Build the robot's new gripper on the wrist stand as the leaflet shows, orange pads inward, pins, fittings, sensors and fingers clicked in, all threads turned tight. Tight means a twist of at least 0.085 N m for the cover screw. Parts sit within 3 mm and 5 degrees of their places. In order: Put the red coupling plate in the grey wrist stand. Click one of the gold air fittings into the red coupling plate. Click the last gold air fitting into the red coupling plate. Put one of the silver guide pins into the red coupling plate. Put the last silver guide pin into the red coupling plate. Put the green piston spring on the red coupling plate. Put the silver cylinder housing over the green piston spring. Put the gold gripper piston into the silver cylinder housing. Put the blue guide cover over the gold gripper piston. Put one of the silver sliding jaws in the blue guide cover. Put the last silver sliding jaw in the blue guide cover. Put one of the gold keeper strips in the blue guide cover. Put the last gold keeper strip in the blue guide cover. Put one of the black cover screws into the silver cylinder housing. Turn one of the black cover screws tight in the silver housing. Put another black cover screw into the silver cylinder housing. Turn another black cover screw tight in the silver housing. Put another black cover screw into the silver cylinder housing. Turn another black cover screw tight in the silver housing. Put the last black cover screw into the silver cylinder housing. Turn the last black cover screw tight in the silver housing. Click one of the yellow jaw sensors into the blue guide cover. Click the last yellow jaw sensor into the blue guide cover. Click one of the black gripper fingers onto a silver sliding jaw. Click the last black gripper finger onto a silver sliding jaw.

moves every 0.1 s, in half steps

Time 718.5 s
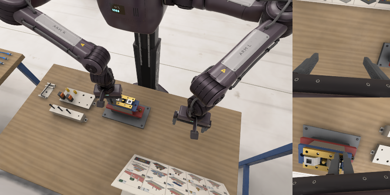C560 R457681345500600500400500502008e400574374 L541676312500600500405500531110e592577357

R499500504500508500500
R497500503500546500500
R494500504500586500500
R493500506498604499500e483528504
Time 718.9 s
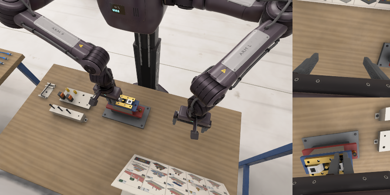C560 R456681345500600500411500545008e398577375 L541676312500600500405500531110e592577357

R495500507498608499500e488526504
R495500507500608500500
R497500507500600500510
R498500506500562500506
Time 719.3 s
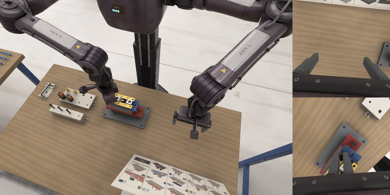C560 R455681346500600500466500594008e395583376 L541676312500600500405500531110e592577357

hold
hold
R499500504500500500500
R499498504
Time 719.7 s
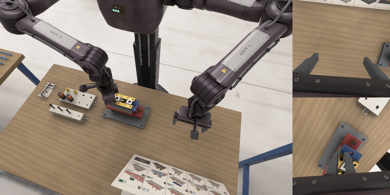C560 R456681346500600500470500595014e394584376 L541676312500600500405500531110e592577357

R499498502500492500500
R500498500500454500500
R501498498500414500500e516474493
R503498499500396500500
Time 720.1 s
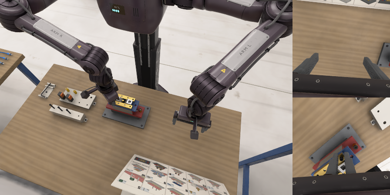C560 R456681346499600500432500573014e396581376 L541676312500600500405500531110e592577357

R504498500500392500500
R504500501501394498500
R504498501501400498486e519472495
R501498503500438500500
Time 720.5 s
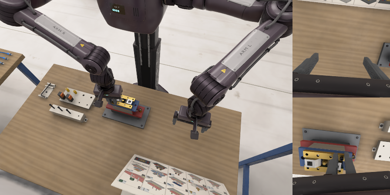C560 R457681345500600500400500506014e399575374 L541675312500600500405500531110e592577357

hold
hold
hold
hold
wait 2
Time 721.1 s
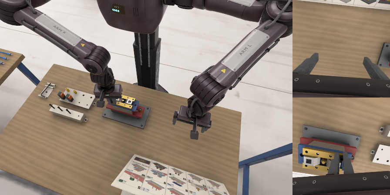C560 R457681345500600500400500503009e400574374 L541676312500600500405500531110e592577357

R497498503500546500500
R494498504498590499500
R494498504498606499500
R495498507500606500500e490526503
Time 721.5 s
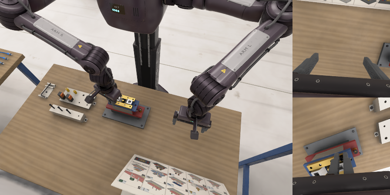C560 R456681346500600500422500563009e397579375 L541676312500600500405500531110e592577357

R495498507500606500500e488524504
R497498507500600500510e488524504
R498498506500562500506
hold
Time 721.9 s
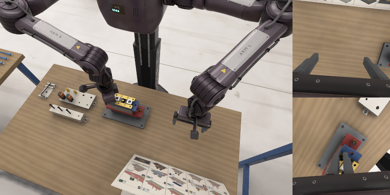C560 R456681346500600500470500595009e395583376 L541676312500600500405500531110e592577357

hold
hold
hold
R497500503500492500500
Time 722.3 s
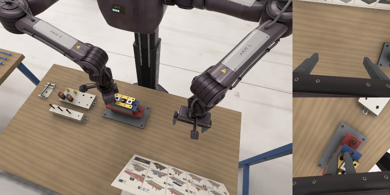C560 R456681346500600500469500595015e395583376 L541676312500600500405500531110e592577357

R499500502500454500500
R501498498500414500500
R503498499500398500500
R504498500500394500500e520470493
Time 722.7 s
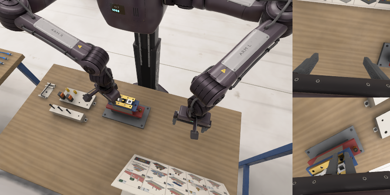C560 R456681346499600500424499565015e396580375 L541676312500600500405500531110e592577357

R504498500501392498500
R504498501501400498485
R501500503500440500500
R499500502500480500500
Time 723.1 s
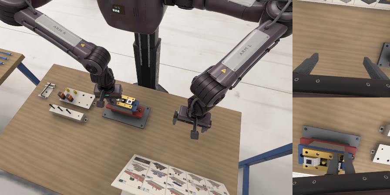C560 R457681345499600500400499503009e400575374 L541676312500600500405500531110e592577357

R499498502
R499498502498508499500
R497498503498546499500
R494498504500586500500e486520503
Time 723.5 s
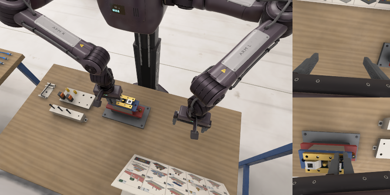C560 R457681345500600500404500527009e399576375 L541676312500600500405500531110e592577357

R494498504500604500500
R495498507500608500500
R495498507500608500500
R497498507500600500510e492522503
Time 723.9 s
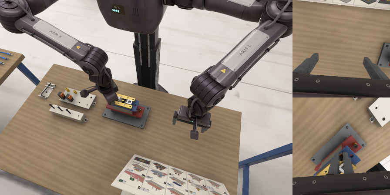C560 R456681346500600501454500589009e395583376 L541676312500600500405500531110e592577357

R498498506500560500506
R499498504500520500500
hold
R499498504500492500500
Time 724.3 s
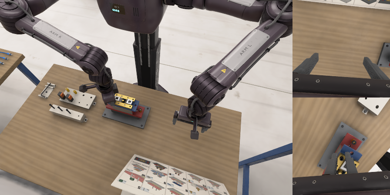C560 R456681346500600501470500595015e394584376 L541676312500600500405500531110e592577357

R499498502500454500500
R501500498500412500500
R503500499500396500500
R504498500500394500500e523470492
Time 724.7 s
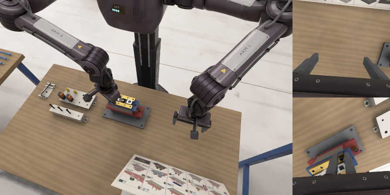C560 R456681346500600500418499558015e396580375 L541676312500600500405500531110e592577357

R504498500500392500500
R504498501500400500485
R501498503501440498500
R499498504499480497500
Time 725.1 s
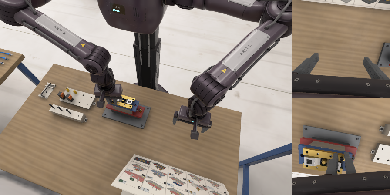C560 R457681345500600500400500503015e400575374 L541676312500600500405500531110e592577357

hold
R499500502500500500500
R499500502
R499500502500508500500
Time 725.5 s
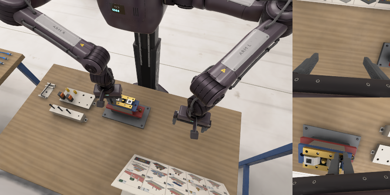C560 R457681345500600500400500503009e399575374 L541675312500600500405500531110e592577357

R497500503500546500500
R495500502500586500500e488524502
R494500504500604500500
R493500506497608501500
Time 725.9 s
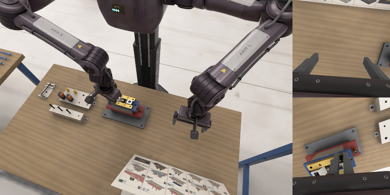C560 R456681346500600500422500563009e397579375 L541676312500600500405500531110e592577357

R495500507499608502500e490524503
R495500507500600500510
R498500506500562500506
hold
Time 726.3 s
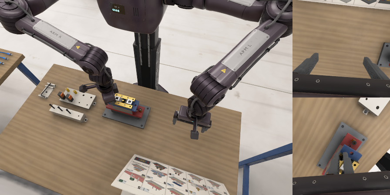C560 R456681346500600500470500595009e394584376 L541676312500600500405500531110e592577357

hold
hold
hold
R499498504
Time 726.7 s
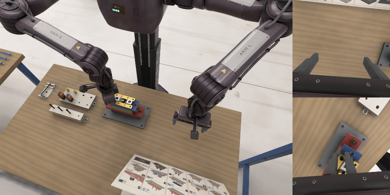C560 R456681346500600500470500595015e394584376 L541676312500600500405500531110e592577357

hold
R497498503500494500500
R500498500500454500500
R501498498500414500500
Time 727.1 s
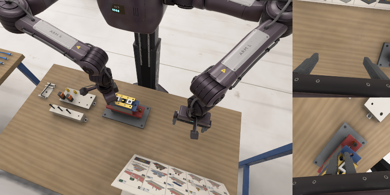C560 R456681346500600500447499585015e395583376 L541676312500600500405500531110e592577357

R503498499500396500500
R504498500500394500500e520470493
R504498500501394498500
R504498501501400498485
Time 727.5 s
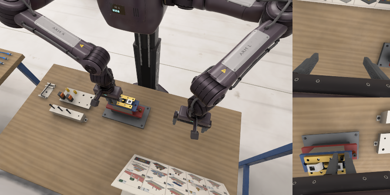C560 R457681345500600501402500520015e398577375 L541676312500600500405500531110e592577357

R501500503498438499500
hold
R499498502500498500500
hold
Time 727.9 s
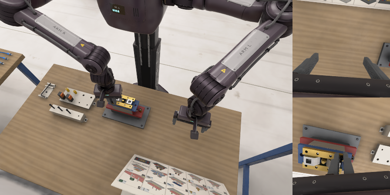C560 R457681345500600500400500502009e399575374 L541676312500600500405500531110e592577357

hold
R499498502500508500500
R497498503500546500500
R495498502498586499500e486520503
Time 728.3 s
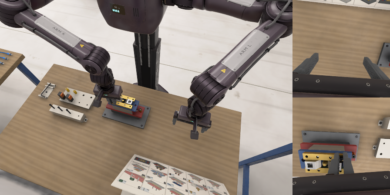C560 R457681345500600500404500527009e399576375 L541676312500600500405500531110e592577357

R494498504498604499500
R493498506500606500500
R495498507500606500500
R495498507500600500510e490522505
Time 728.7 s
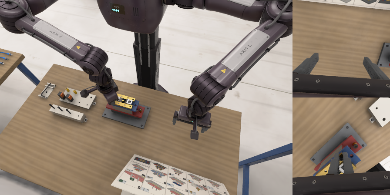C560 R456681346500600500453500588009e395583376 L541676312500600500405500531110e592577357

R498498506500562500506
R499498504500520500500
hold
hold
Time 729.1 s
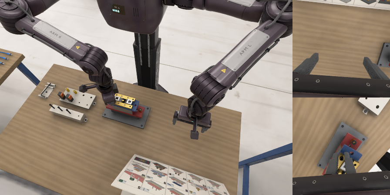C560 R456681346500600500470500595015e394584376 L541676312500600500405500531110e592577357

hold
R499498504500492500500
R499498502500454500500
R501498498500414500500
